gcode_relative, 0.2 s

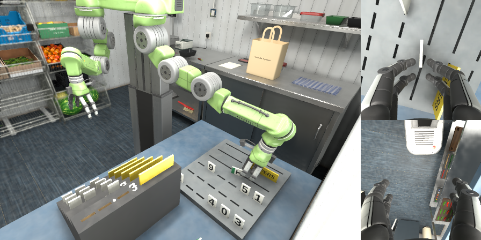R 314 -48 162, 0 0 -100, 0 100 0, 126, tips 18 -74 147, 18 74 147, -18 74 147, -18 -74 147. L 127 735 54, 1 -25 -97, -99 -10 1, 22, tips 19 19 146, 18 -19 146, -18 -19 147, -18 19 146. Base. Camera 814 840 678, -72 -46 -52, -56 83 4

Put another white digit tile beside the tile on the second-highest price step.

T2 G91 G1 X0.0 Y-0.4 Z-5.9 A0.0 B0.0 C0.0 S15.8
T2 M100 (thumb) 0.0 -0.1 0.0
T2 M100 (middle) 0.0 -0.1 0.0
T2 M100 (ring) 0.0 0.9 0.0
